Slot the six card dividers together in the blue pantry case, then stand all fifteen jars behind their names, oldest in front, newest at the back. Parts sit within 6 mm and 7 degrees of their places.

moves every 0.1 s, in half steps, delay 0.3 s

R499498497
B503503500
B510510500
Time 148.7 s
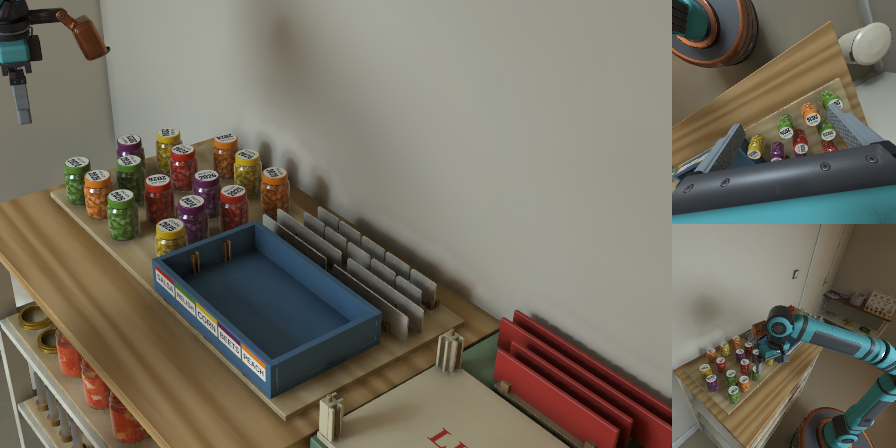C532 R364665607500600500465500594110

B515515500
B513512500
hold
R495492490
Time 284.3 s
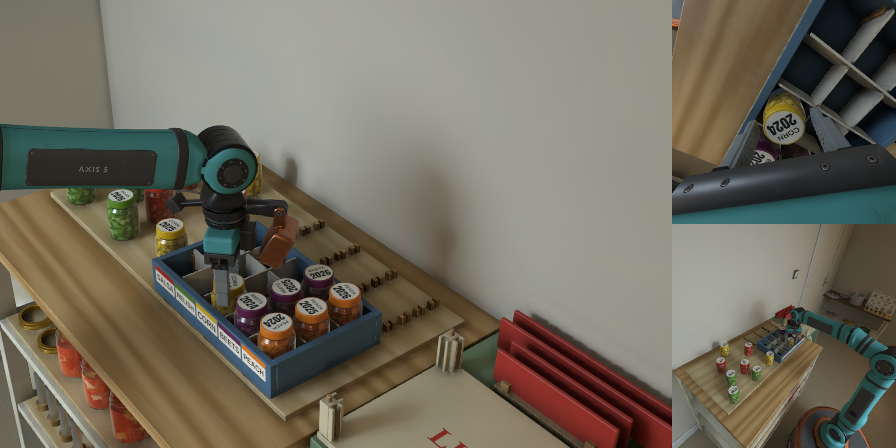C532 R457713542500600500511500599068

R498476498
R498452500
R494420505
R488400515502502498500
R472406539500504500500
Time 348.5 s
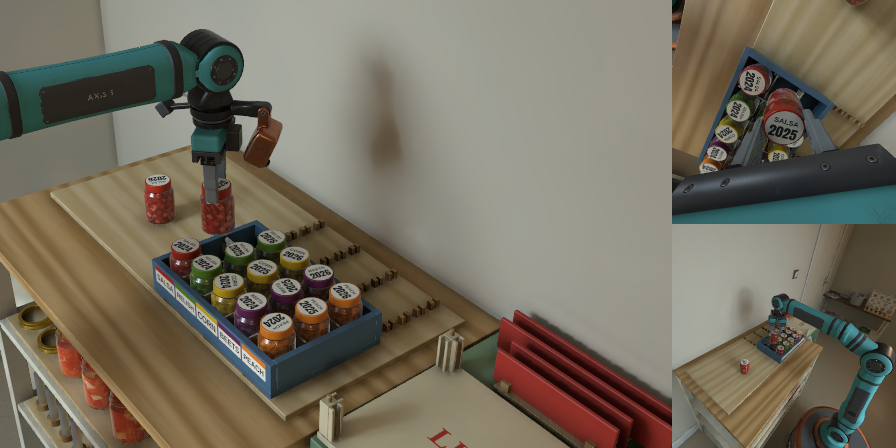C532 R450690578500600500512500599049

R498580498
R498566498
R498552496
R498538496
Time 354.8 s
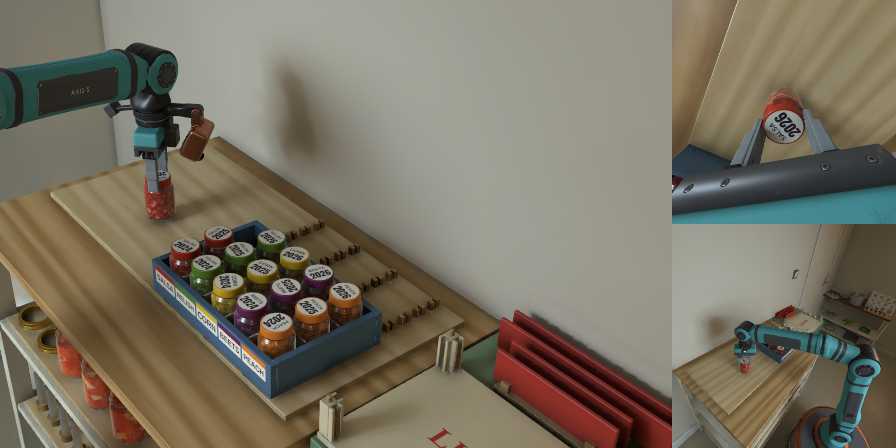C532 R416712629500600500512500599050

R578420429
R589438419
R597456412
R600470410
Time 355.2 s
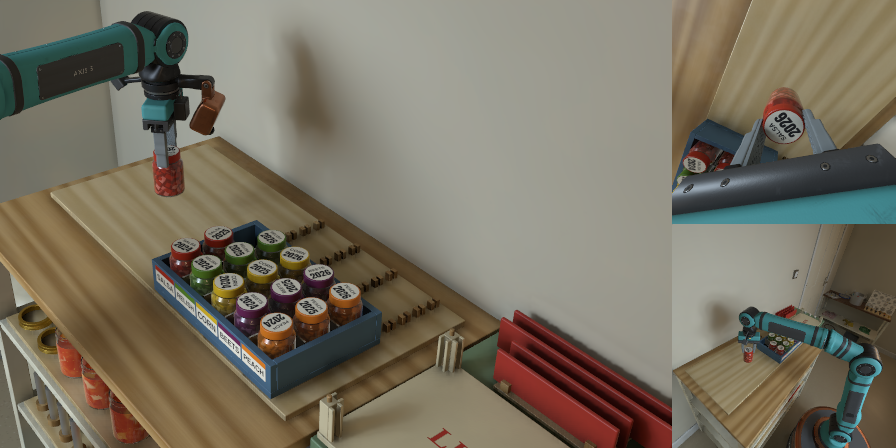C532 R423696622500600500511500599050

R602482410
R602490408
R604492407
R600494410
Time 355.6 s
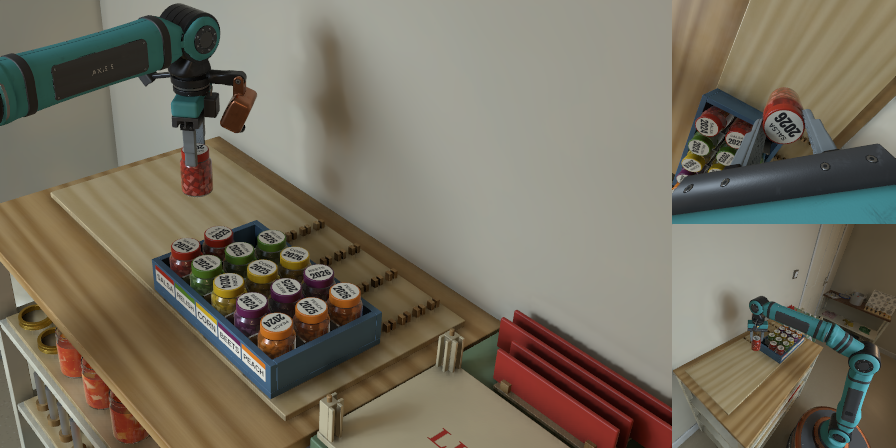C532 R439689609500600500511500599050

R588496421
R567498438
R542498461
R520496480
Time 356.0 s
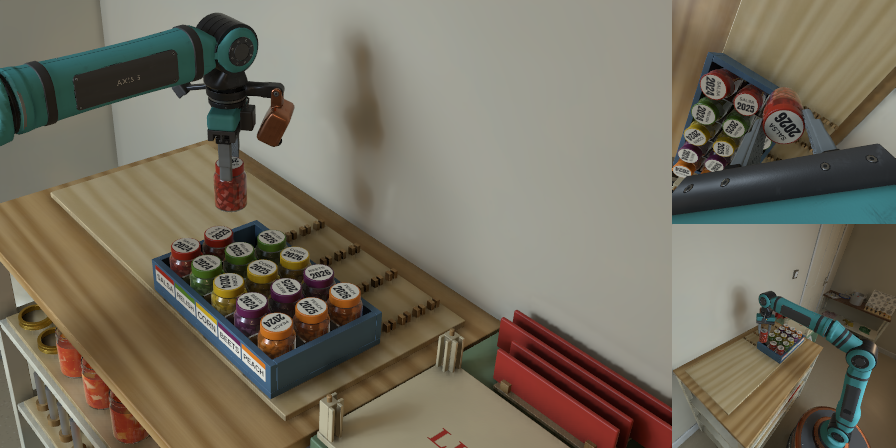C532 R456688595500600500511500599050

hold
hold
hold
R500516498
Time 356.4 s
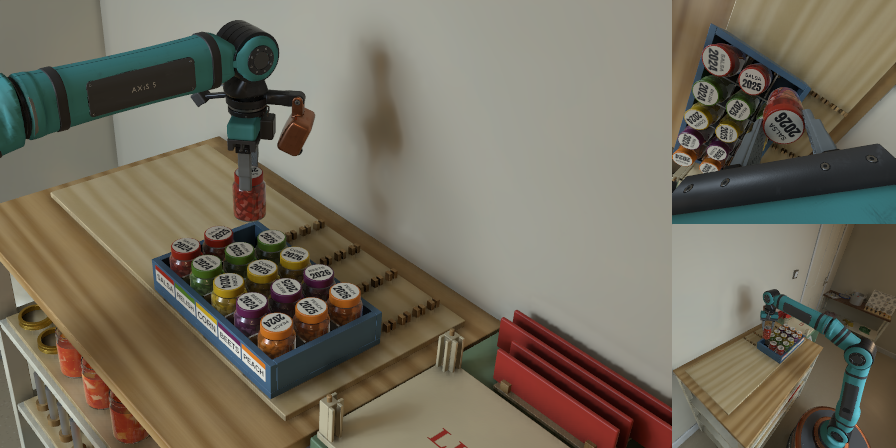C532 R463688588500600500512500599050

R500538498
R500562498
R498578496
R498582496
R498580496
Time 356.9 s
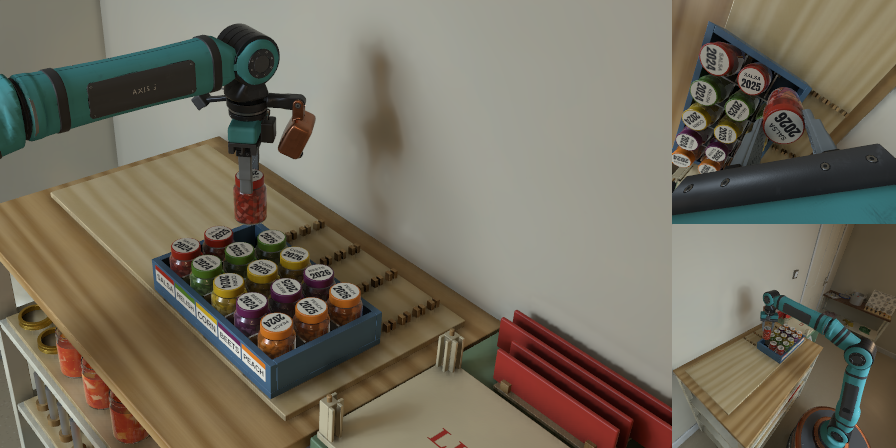C532 R463691588500600500512500599050

R498566498
R498552498
R498536498
R498526496500500500519
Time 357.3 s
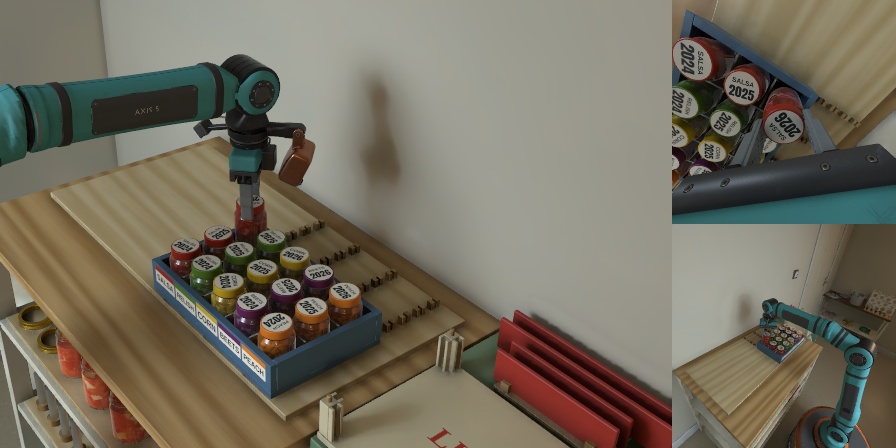C532 R463704588500600500511500599050

hold
hold
hold
hold
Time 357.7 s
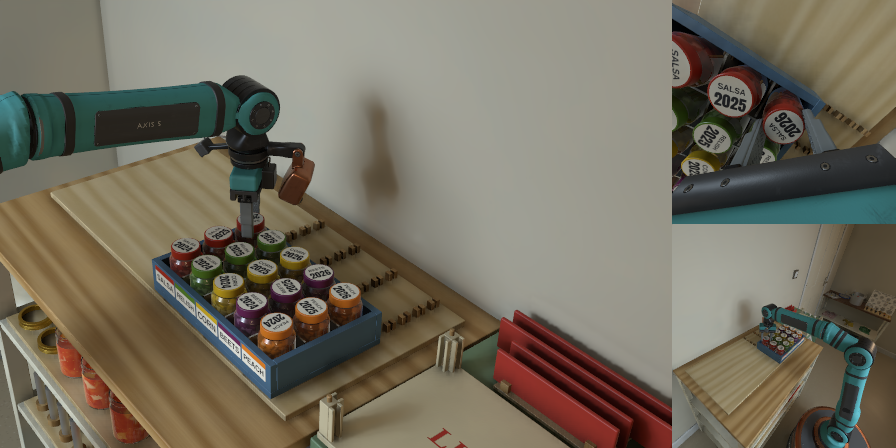C532 R463712588500600500512500599058

hold
R498476498
R498450496
R489412491
R480388482
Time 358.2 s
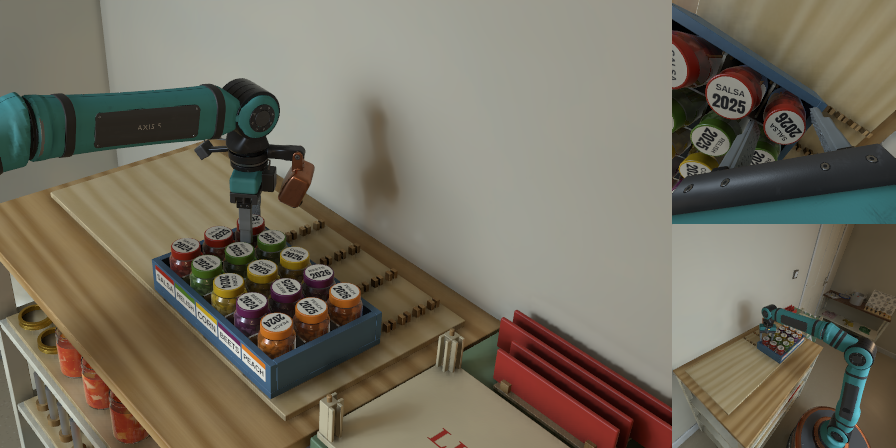C532 R463713588500600500512500599069

R456384465
R438398451
R431428444
R438456449
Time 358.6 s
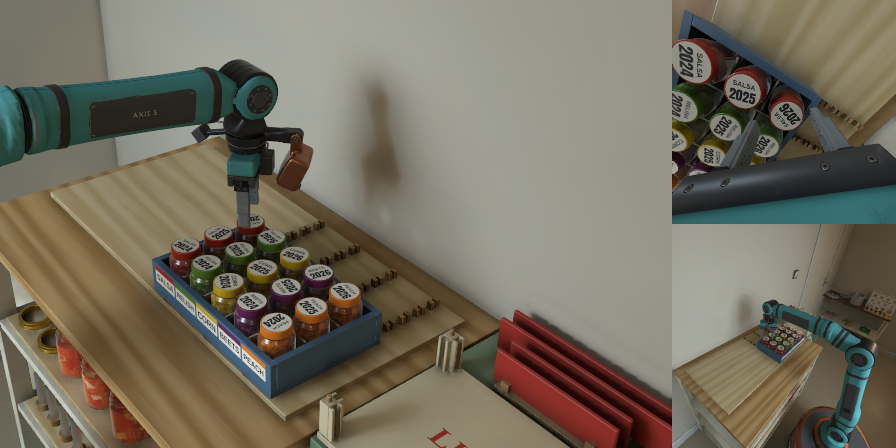C532 R462702587500600500512500599069

R458480465
hold
hold
hold
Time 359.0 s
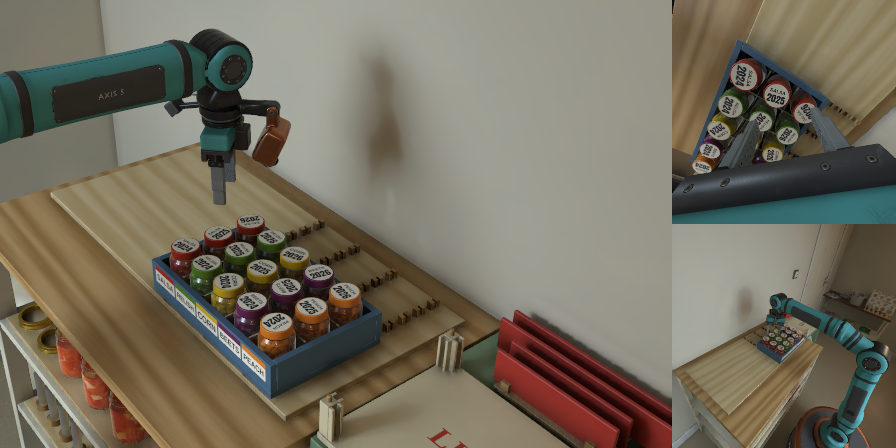C532 R452689580500600500512500599069

hold
hold
hold
hold
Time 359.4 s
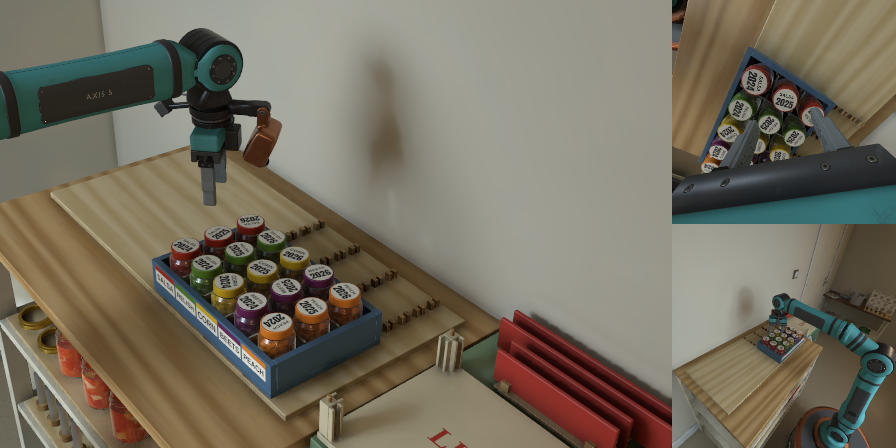C532 R449688577500600500512500599069

hold
hold
hold
hold
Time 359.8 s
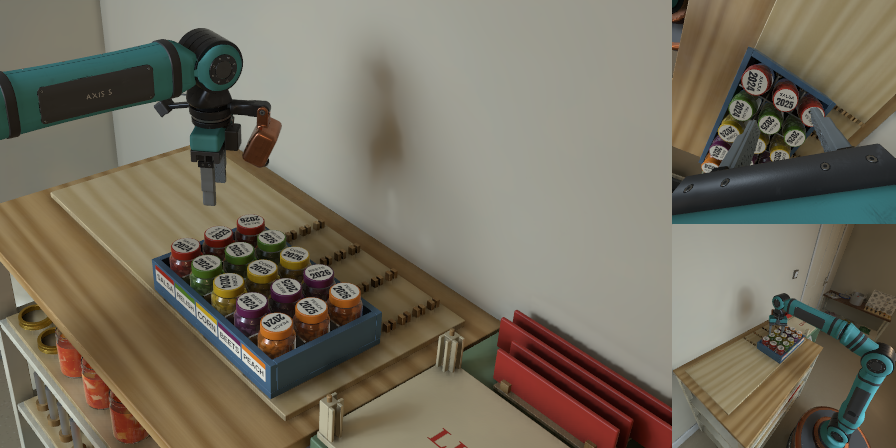C532 R449688577500600500512500599069

hold
hold
hold
hold
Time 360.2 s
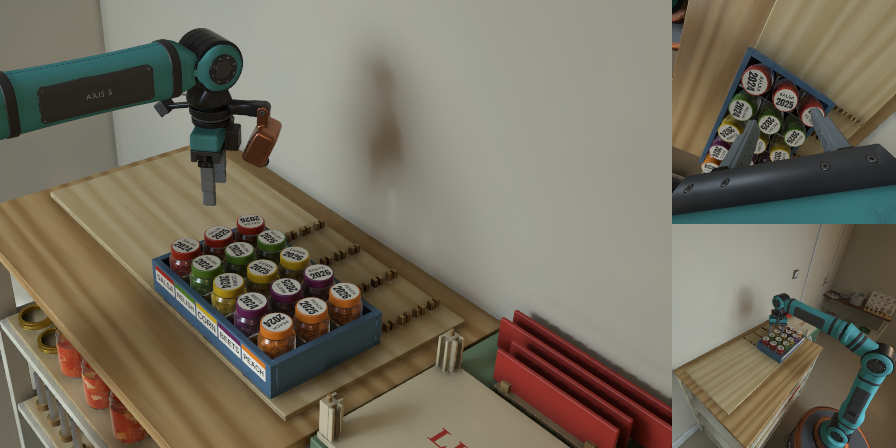C532 R449688577500600500512500599069

done
